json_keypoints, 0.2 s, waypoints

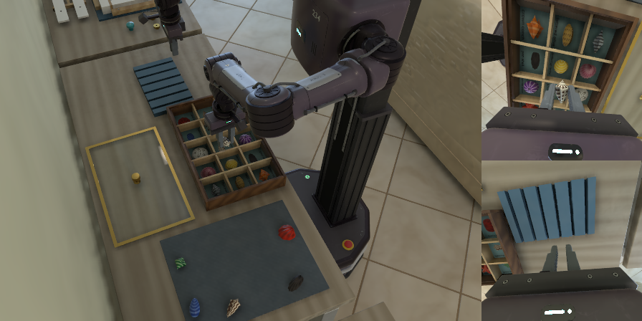R 409 -424 131, 0 0 -100, 0 -100 0, 16. L 380 7 101, 0 1 -100, 99 11 0, 25. Base. Camera 687 898 1198, -23 -57 -79, -93 37 0
{"right": {"points": [409.3, -424.4, 251.4, 409.5, -406.0, 131.4, 409.4, -442.0, 131.3]}, "left": {"points": [379.2, 6.5, 220.9, 401.7, 9.7, 101.0, 357.3, 5.0, 100.8]}, "base": [0.0, 0.0, 0.000]}

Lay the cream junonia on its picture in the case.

{"right": {"points": [409.4, -424.1, 251.7, 409.6, -405.8, 131.7, 409.5, -441.8, 131.6]}, "left": {"points": [374.0, -30.0, 203.2, 394.6, -29.9, 83.2, 353.1, -30.2, 83.3]}, "base": [0.0, 0.1, 0.000]}
